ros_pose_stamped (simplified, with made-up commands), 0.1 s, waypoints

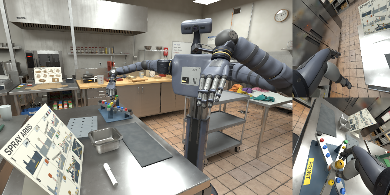R 235 -606 1042, 0 1 -100, 81 58 1, 40, tips 15 19 124, 24 74 125, 6 75 126, -10 40 66, -22 39 59. L 563 237 1249, 0 0 -100, -100 0 0, 96, tips 15 12 123, 21 -106 124, 4 -106 125, -13 -107 122, -28 -104 102. Base. Camera 1100 383 1392, -77 -58 -26, -60 80 1
right_pose: {position: {x: 0.2355, y: -0.6057, z: 1.0420}, orientation: {x: -0.459, y: -0.889, z: -0.004, w: 0.001}}
right_gripper: {position: 0.0403}
right_thumb: {thumb_x: 0.0145, thumb_y: 0.0190, thumb_z: 0.1243}
right_index: {index_x: 0.0240, index_y: 0.0738, index_z: 0.1253}
right_middle: {middle_x: 0.0064, middle_y: 0.0746, middle_z: 0.1255}
right_ring: {ring_x: -0.0098, ring_y: 0.0401, ring_z: 0.0662}
right_little: {little_x: -0.0215, little_y: 0.0391, little_z: 0.0593}
left_pose: {position: {x: 0.5626, y: 0.2372, z: 1.2486}, orientation: {x: 0.707, y: -0.707, z: 0.000, w: 0.000}}
left_gripper: {position: 0.0960}
left_thumb: {thumb_x: 0.0151, thumb_y: 0.0120, thumb_z: 0.1231}
left_index: {index_x: 0.0211, index_y: -0.1057, index_z: 0.1242}
left_middle: {middle_x: 0.0040, middle_y: -0.1062, middle_z: 0.1253}
left_ring: {ring_x: -0.0125, ring_y: -0.1069, ring_z: 0.1215}
left_little: {little_x: -0.0281, little_y: -0.1044, little_z: 0.1022}
base: {forward: 0.0000, left: 0.0000, turn_left: 0.000}

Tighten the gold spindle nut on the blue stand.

right_pose: {position: {x: 0.2357, y: -0.6056, z: 1.0419}, orientation: {x: -0.081, y: -0.997, z: -0.005, w: 0.003}}
right_gripper: {position: 0.0397}
right_thumb: {thumb_x: 0.0145, thumb_y: 0.0198, thumb_z: 0.1243}
right_middle: {middle_x: 0.0064, middle_y: 0.0747, middle_z: 0.1255}
right_ring: {ring_x: -0.0099, ring_y: 0.0402, ring_z: 0.0663}
right_little: {little_x: -0.0210, little_y: 0.0390, little_z: 0.0583}
left_pose: {position: {x: 0.5626, y: 0.2373, z: 1.2491}, orientation: {x: 0.707, y: -0.707, z: 0.000, w: 0.000}}
base: {forward: -0.0002, left: 0.0000, turn_left: 0.000}
